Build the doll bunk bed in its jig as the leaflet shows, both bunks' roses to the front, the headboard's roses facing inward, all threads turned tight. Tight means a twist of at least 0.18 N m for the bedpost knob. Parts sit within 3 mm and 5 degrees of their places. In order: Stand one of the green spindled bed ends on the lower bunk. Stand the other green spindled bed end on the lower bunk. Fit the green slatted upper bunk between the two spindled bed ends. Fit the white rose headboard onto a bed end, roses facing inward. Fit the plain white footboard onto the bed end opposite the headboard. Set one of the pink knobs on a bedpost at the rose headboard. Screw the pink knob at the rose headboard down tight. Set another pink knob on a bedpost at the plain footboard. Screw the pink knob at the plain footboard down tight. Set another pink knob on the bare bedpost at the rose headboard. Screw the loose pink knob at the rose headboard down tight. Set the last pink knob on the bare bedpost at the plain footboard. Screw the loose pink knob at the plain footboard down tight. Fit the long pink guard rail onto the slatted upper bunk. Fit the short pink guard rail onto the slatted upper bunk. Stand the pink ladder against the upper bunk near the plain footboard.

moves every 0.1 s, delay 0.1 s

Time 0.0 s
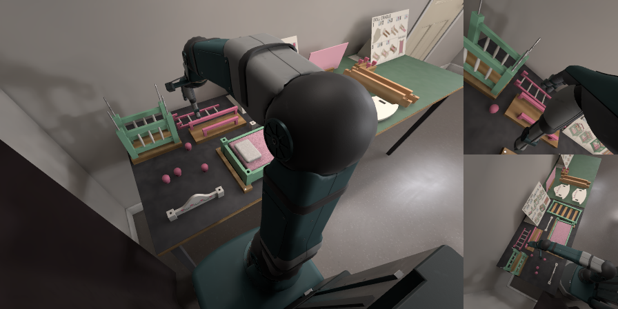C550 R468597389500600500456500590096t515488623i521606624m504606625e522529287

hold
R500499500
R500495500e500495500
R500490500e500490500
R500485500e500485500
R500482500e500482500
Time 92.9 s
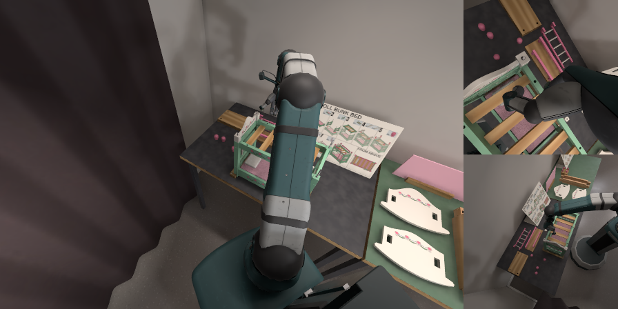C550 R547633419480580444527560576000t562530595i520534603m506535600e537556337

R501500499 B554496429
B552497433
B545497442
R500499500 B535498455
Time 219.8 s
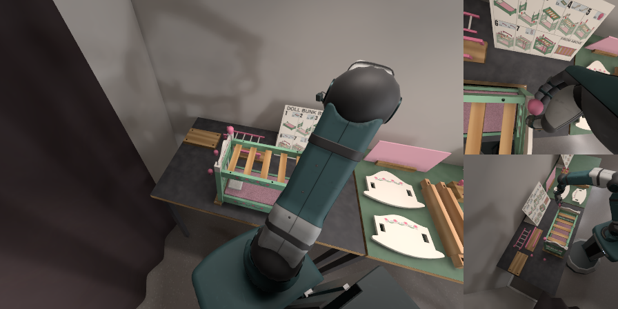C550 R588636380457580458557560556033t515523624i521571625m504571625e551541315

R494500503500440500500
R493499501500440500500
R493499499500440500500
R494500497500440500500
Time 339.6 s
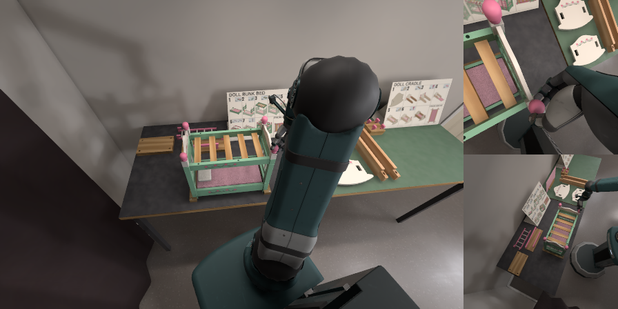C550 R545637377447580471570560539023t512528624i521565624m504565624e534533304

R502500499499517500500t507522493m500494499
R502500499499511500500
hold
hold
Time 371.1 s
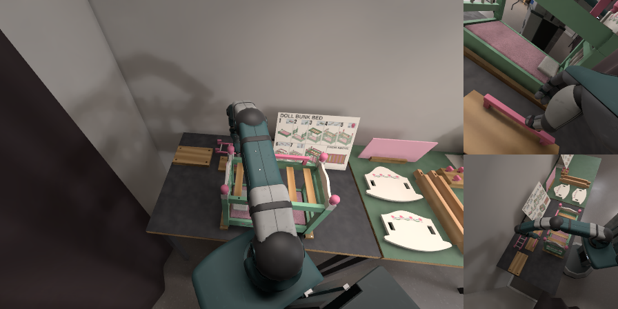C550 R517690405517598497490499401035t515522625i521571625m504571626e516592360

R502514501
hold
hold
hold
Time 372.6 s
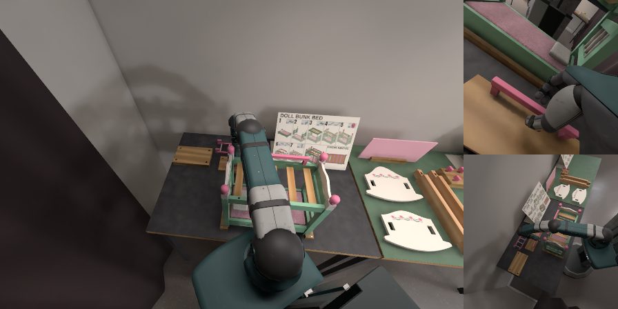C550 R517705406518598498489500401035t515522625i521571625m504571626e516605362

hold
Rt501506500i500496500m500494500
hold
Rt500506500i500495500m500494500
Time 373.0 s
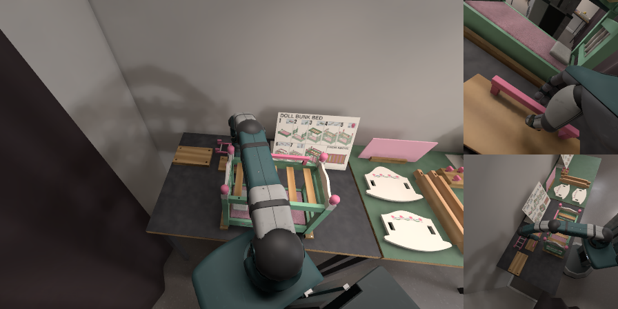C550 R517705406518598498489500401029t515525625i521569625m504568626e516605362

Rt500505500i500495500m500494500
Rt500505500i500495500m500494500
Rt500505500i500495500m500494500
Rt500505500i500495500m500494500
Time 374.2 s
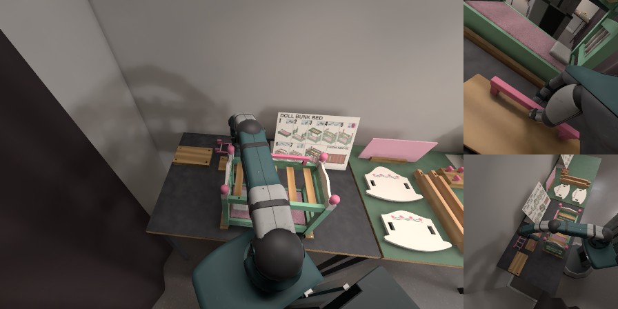C550 R517705406518598498489500401008t515534624i521557625m504557626e516605362

Rm501493497
hold
Rt501515495
hold
R501496500
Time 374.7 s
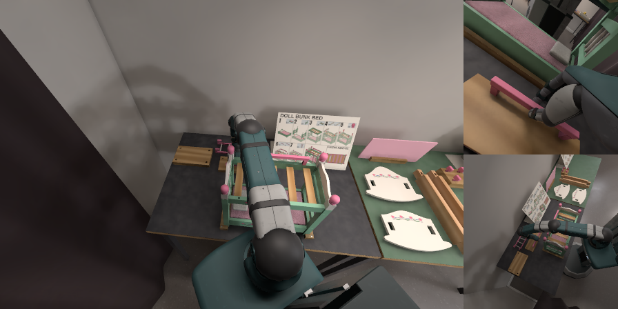C550 R517705406518598498489500401007t515535624i521557625m504557626e516605362

R501490500
R500486500
R500486500
R500490500
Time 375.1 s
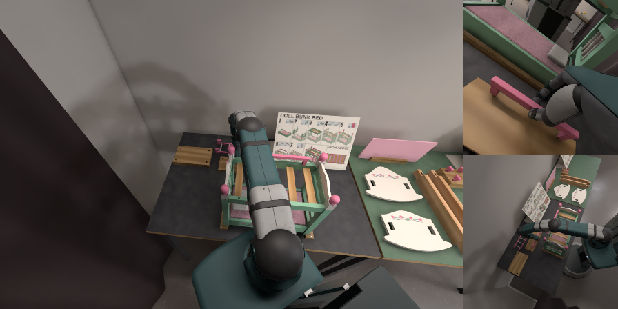C550 R517701406517598498489500401007t515535624i521557625m504557626e517602362

R500495500
hold
hold
R513496499500503500500
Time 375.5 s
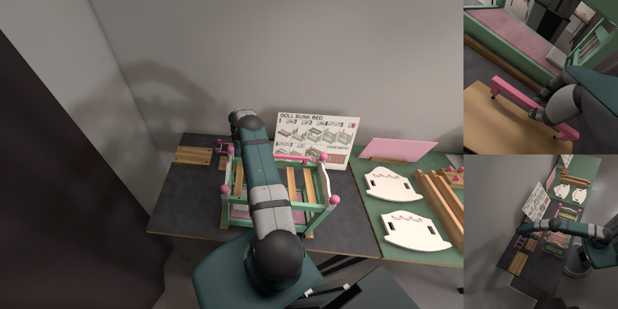C550 R517699406518598498489500401007t515535624i521557626m504557626e517600361

R528491497500506500500
R542485496500509500500
R550483495500511500500
R554481495500513500500
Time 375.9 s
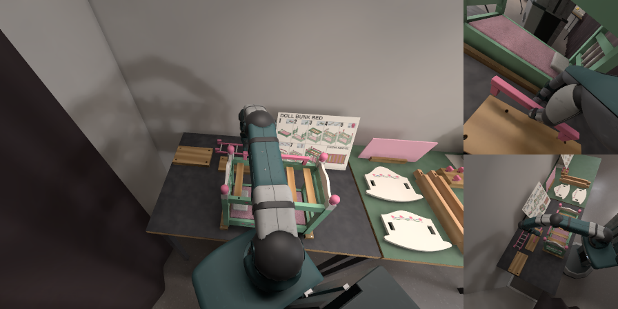C550 R530695404517598497479500402007t515535624i521557626m504557626e523596361

R555481495499513500500m500492496
R552482495499512500500
R546484496500511500500
R535487497500509499500
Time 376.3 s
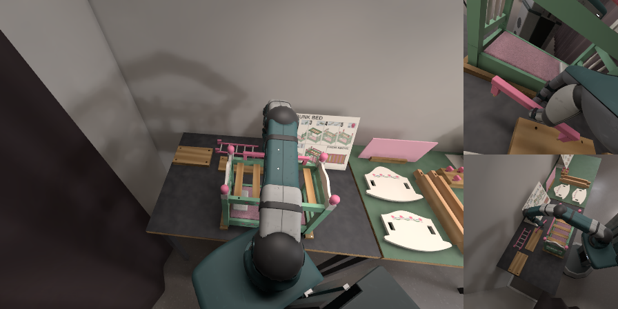C550 R553687402516599493462500407007t515535624i521557626m504556626e538590359

R523491498500506499500
R510496499
hold
R499500500
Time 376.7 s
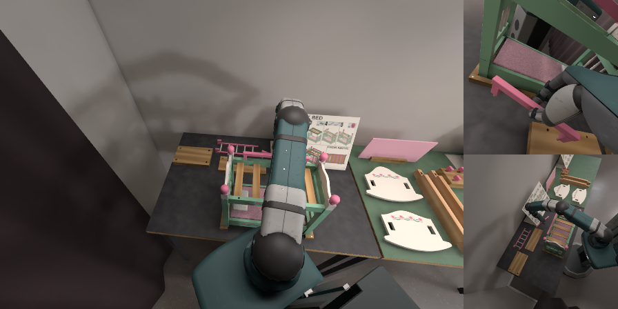C550 R562684401516598492455500411007t515535624i521557626m504556626e545589357

hold
B499500501
B490500509
R500499500500500500500 B476500523
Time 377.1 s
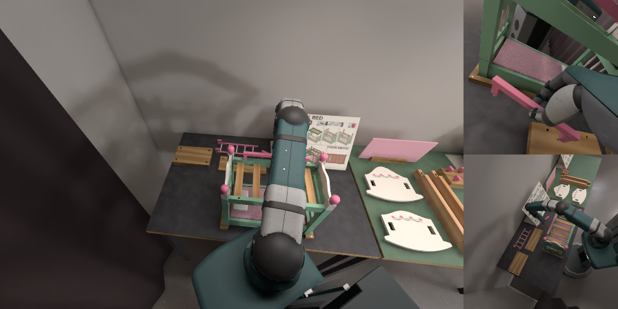C550 R562684401516598492455500411007t515535624i521557626m504556626e545589357

R499498498 B464499532
B464499531
B475500520
hold
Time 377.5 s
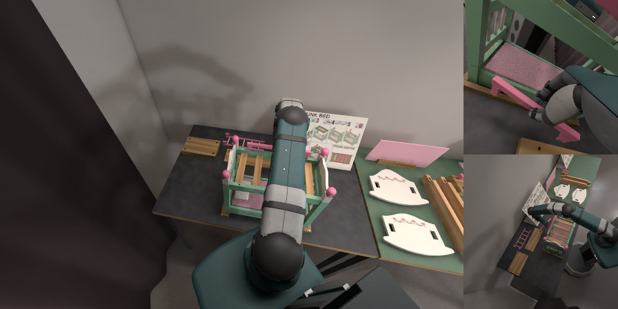C550 R561683402516598492455500410007t515535624i521557626m504556626e545589360

R501502503
hold
hold
hold
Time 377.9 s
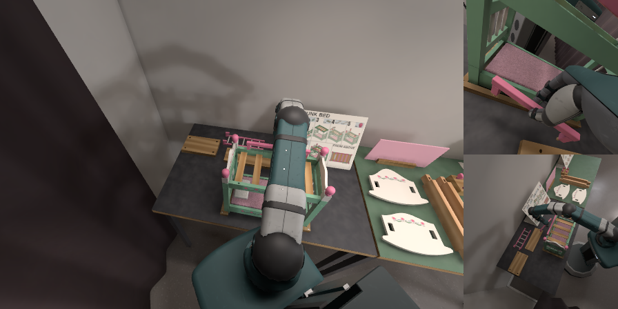C550 R562684401516598492455500411007t515535624i521557626m504556626e545589357

hold
hold
Rt501514495i500491496m501492496
hold
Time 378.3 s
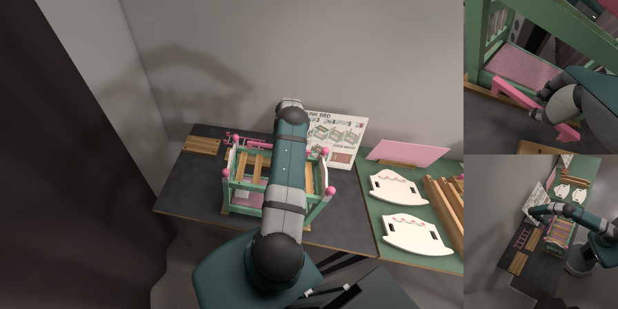C550 R562684401516598492455500411007t515535624i521557626m504556626e545589357

hold
R499485502
R497468503501499500500
R493453504502499499500
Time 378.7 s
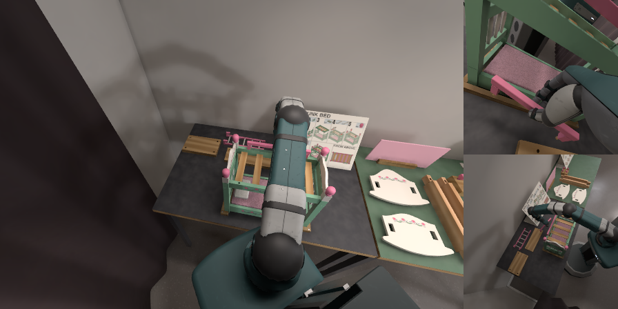C550 R562680402516598492456500410007t516534624i521556625m504556625e545588357

R490444504502498499500
R487438502503498499500
R486437497504497499500
R484438491506497499500
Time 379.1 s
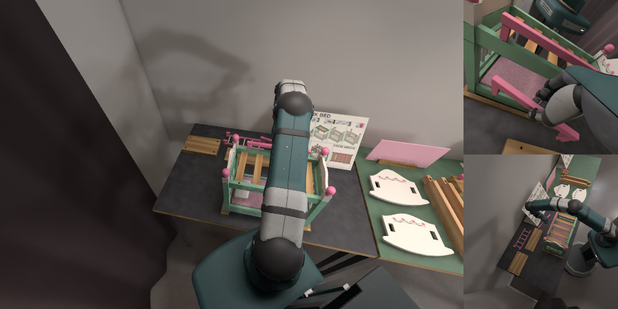C550 R557656403518598497458505409007t516534624i521556625m504556625e541574351

R483438487506497498500
R481440481506498498500
R481444476505498498500
R482455470504498499500
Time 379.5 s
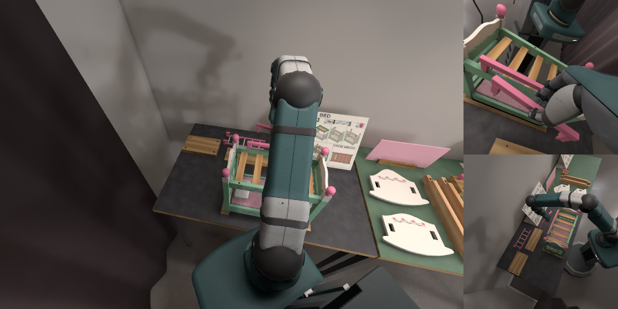C550 R550631397520598507462515409007t516534624i521556625m504556625e535554338

R483468464501498499500
R482483454498498499500
R482495446495497500500
R482505441494496500500
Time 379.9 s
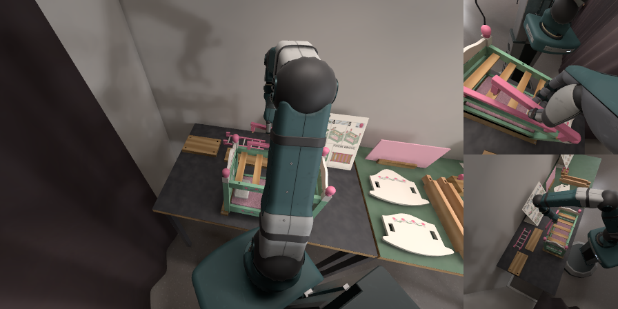C550 R541619380521597510465517408007t516534624i521556625m504556625e530540320

R482511440493495501500
R483515440493494501500
R484518443493493501500
R486521450494493501500
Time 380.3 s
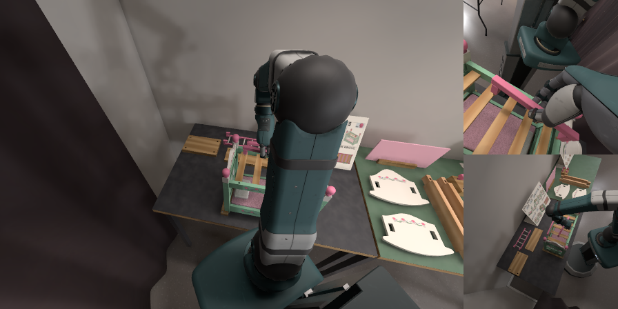C550 R533624355520598504473509404007t516534624i521556625m504556625e527533304

R490523461495494501500
R494522476496496500500
R498518489497498500500
R500511496
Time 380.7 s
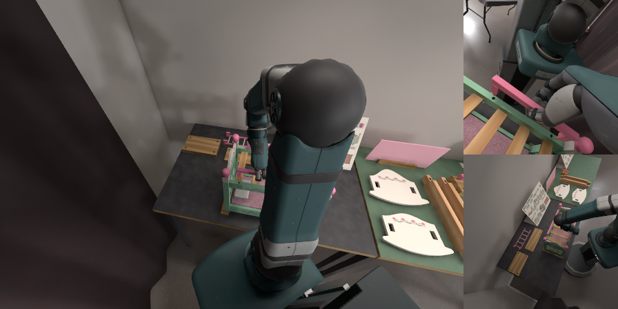C550 R529633341520598499480503402007t516534624i521556625m504556625e525531297

hold
hold
hold
hold
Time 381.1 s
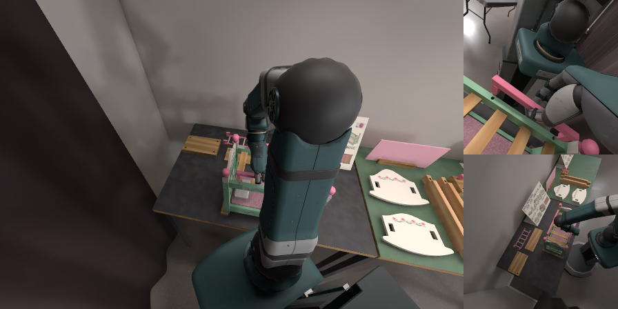C550 R529635341520598499481502402007t516534624i521556625m504556625e525531298

hold
R502503499502499501500
R503506498504499502500
R502506498503499502500
R500504499
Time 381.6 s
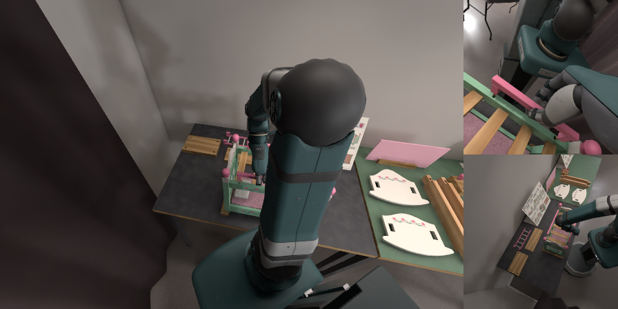C550 R529636340518598502481505402007t516534624i521556625m504556625e525531297

R500503501
R500503501
R500503500t501514496i499492497m500491495
R500503499
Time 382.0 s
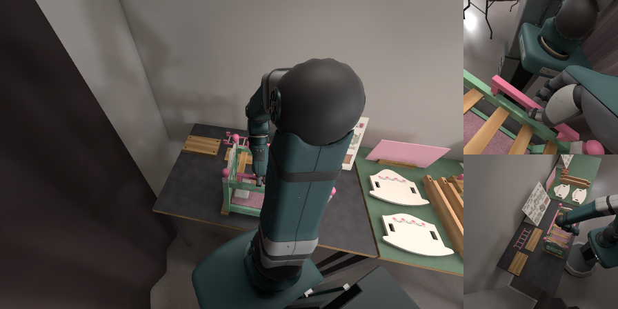C550 R529638340517598502482505402007t516534624i521556625m504556625e525531298

R500503500
R500504500
R500505500
R500505500
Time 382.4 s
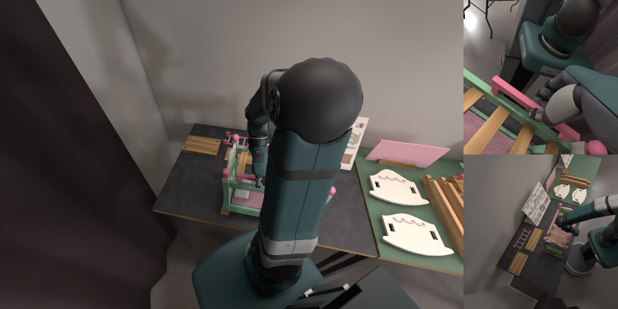C550 R529639340518598502482505402007t516534625i521556625m504556625e525531299

R500504500
R500504500
R501504500
R501503500
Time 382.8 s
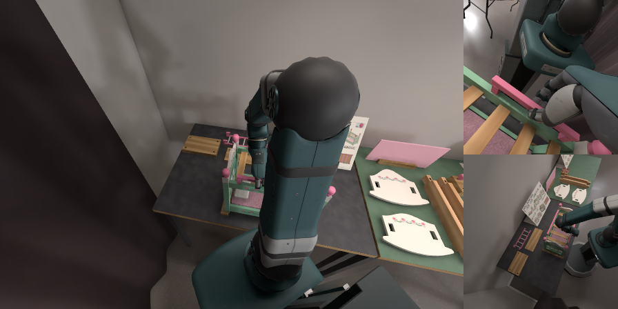C550 R529641340518598502482505402007t516534625i521556625m504556625e525531300

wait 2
Rt500507498i500496499m501496498
Rt500501500i500500501m500499500
Rt500498500i500502500m500502500
Rt500496500i500504500m499504500
Rt500490499i500511499m500512499
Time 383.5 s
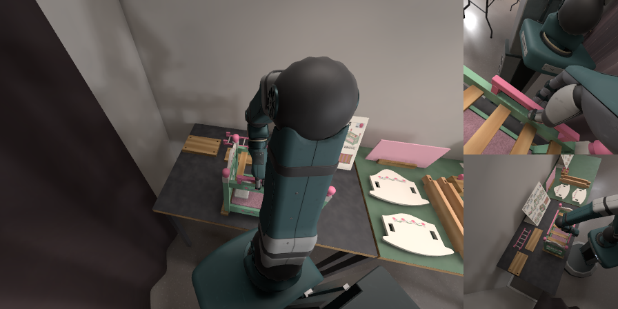C550 R529642340517598502482505402011t515532625i521558625m504557625e525532300

Rt500489499i500513500m500514500
Rt500493499
Rt500498500
hold
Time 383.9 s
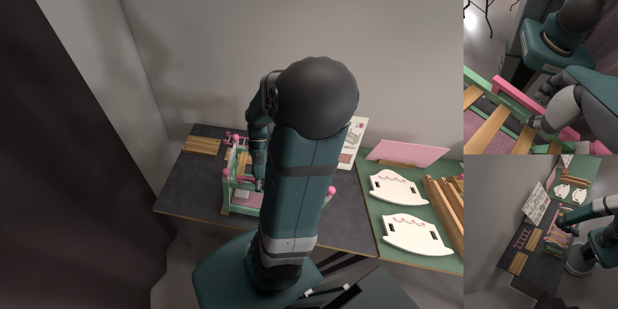C550 R529642340517598502482505402034t515522624i521570625m504570625e525532301

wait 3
R500499500
R500494500e500494500
R500487500e500487501
R500481500e500481501
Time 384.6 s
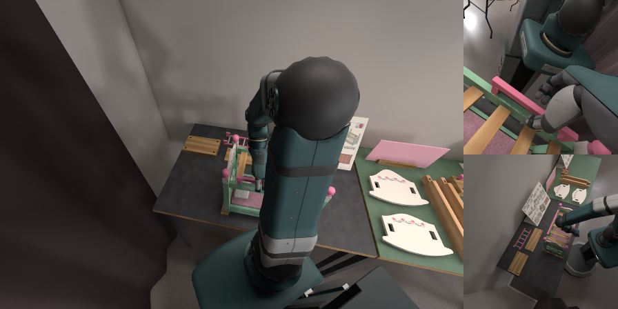C550 R529642340517598502482505402035t515522624i521571625m504572625e525532300

R500477500e500478499
R500472500e500477496
R500474500e500478497
R500477500e500479499
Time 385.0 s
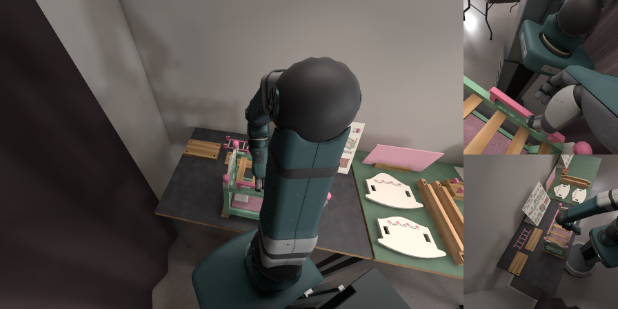C550 R529640340517598502482506402035t515522624i521571625m504572625e525532299

R500481500e500480502
R500480500e500479502
R500480500e500478502
R500477500e500478500
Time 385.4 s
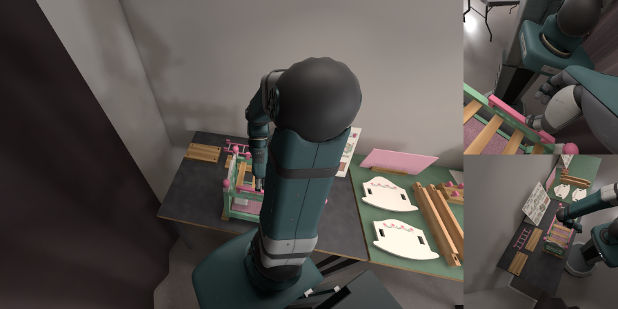C550 R529640340517598502482505402035t515522624i521571625m504572625e525532299

R500478500e500479500
R500479500e500479500
R500479500e500479501
R500479500e500478501
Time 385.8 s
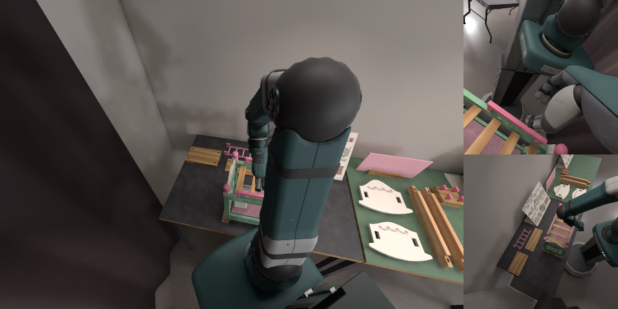C550 R529640340517598502482505402035t515522624i521571625m504572625e525532299

R500479500e500478501
R500482500e500479503
R500487500e500483504
hold
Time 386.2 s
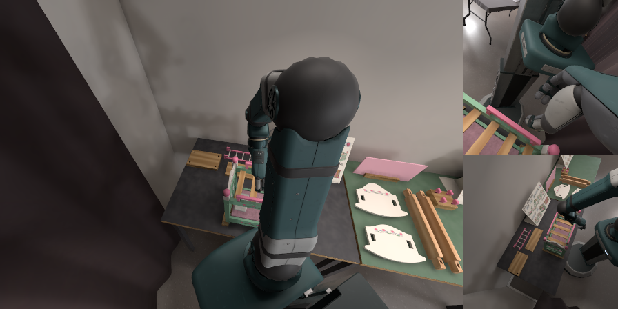C550 R529641340517598502482505402035t515522624i521571625m504572625e525532300

hold
hold
hold
hold
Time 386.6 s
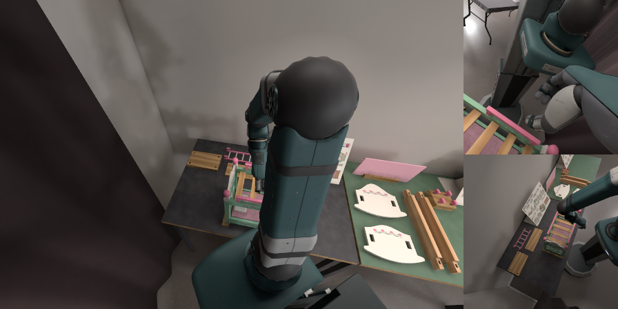C550 R529642340517598502482505402035t515522624i521571625m504572625e525532301

hold
Rt500497501i500504501m501497499
Rt500488502i498515502m501484489
Rt500476501i496524501m501474471
Rt500472498i495527497m502477461
Rt500478497i496519496m501490465
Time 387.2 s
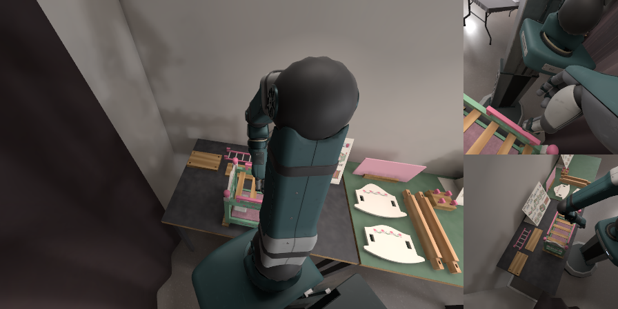C550 R529642340517598502482505402046t515509626i519587627m505554611e525532301

Rm501498483
Rm500499494
Rm500500496
hold
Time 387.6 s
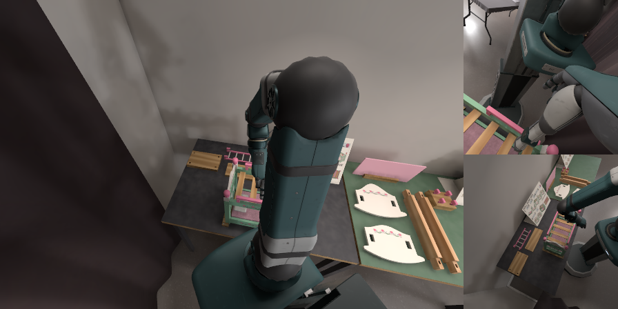C550 R529642340517598502482505402072t515488623i515606624m506543578e525532301

hold
B504500495
B513500481
B525499461
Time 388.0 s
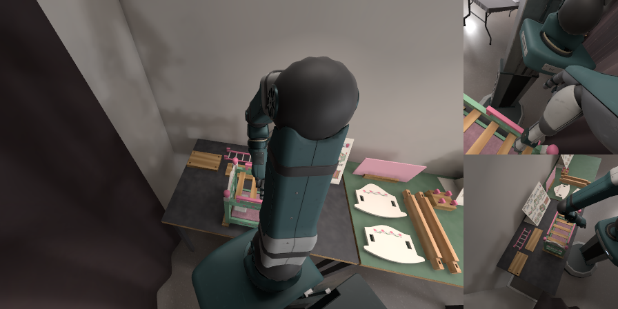C550 R529642340517598502482506402072t515488623i515606624m506544574e525532301

B535498440
B542497428
R501500502 B545496425
B542496429
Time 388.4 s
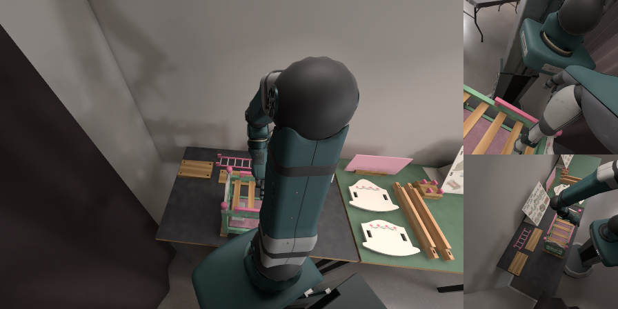C550 R529642340518598502482506402072t515488623i515606624m506544574e526532300

B536497440
B526497458
B513498477
hold
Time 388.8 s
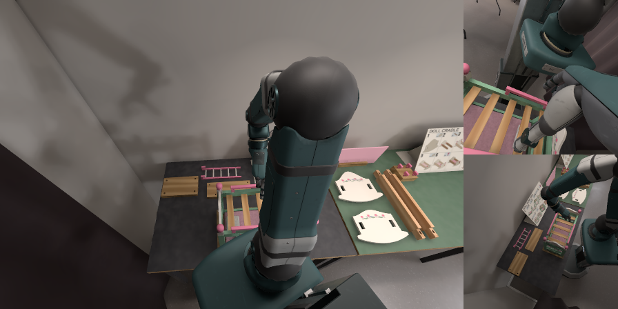C550 R530642340517598502482505402072t515488623i515606624m506544574e526532300

R500499496
hold
hold
hold
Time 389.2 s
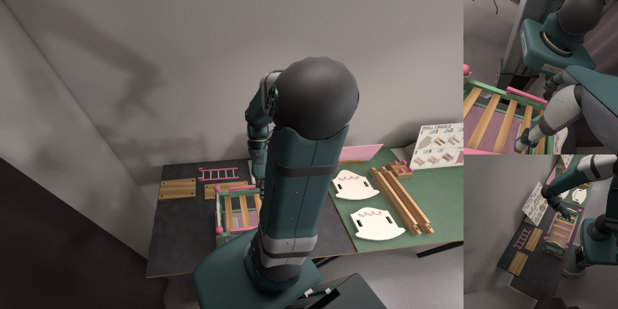C550 R529642340517598502482506402072t515488623i515606624m506544574e525532301

hold
hold
hold
hold
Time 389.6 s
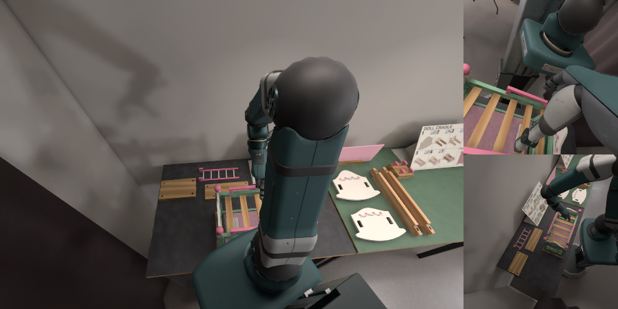C550 R529642340518598502482505402072t515488623i515606624m506544574e525532301

B500500500
hold
R500500500t500505501i500496501
R496505508503504496500t500517502i500482502
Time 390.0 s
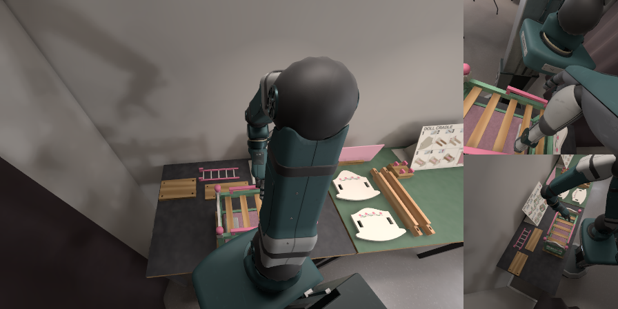C550 R529642340518598502482505402072t515488623i515606624m506544574e525532300

R490513519507509492500t500516501
R484521529512515488500t500512500i500487500
R479526537516521486500t500510500i500489500
R476530539518525486500t500513500i500488500
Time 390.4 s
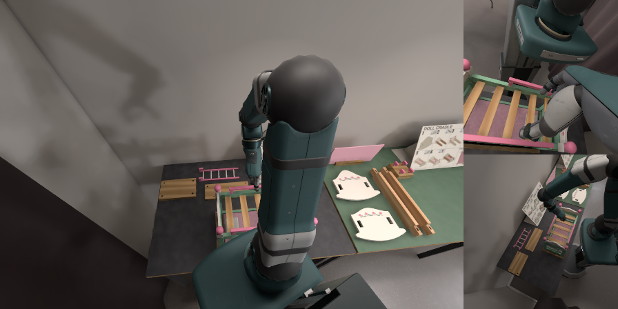C550 R526647347529595508471517406046t515505625i515588625m506544574e523533306

R475532539519528488500t500512500i500488500
R476532538519529491500t500510500i500488500
R477533537519530494500t500509500i500495500
R476535536518531496500t500508500i500495500
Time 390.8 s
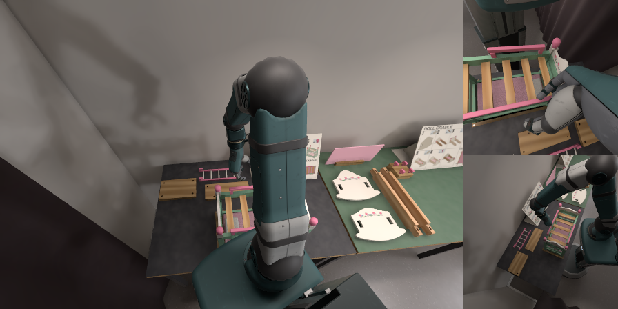C550 R516659363551585515445545430025t515518625i515573626m506544574e517539318

R475536534517532498500t500504499i500492499
R474537533516532500500t500500499i500498500
R474538532516532502500t501510498i501491498m500500499
R472539532515533504500t500499500i500501500m501500500
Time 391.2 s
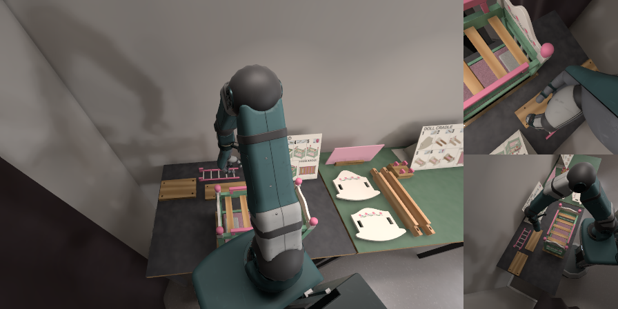C550 R505674377560579508425560474015t515525624i515566625m506544574e511548329

R471539531514533506500t500505499i500494498m500500499
R469540531514533508500t499497501i499504501m500500501
R468541532513532509500
R467540533512532511500
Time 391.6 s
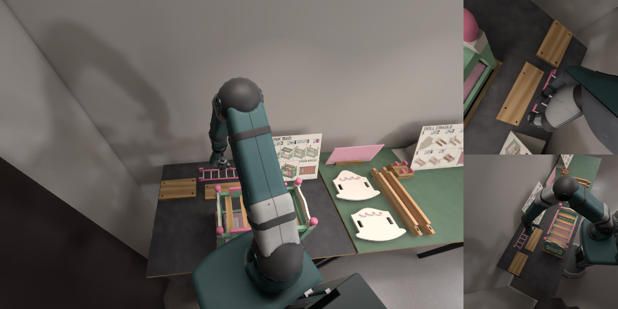C550 R493690390556583496420555523010t515529623i516563624m506543574e505559340

R467540533511532513500
R466540534511532515500
R466540534510531516500
R465539535509530517500
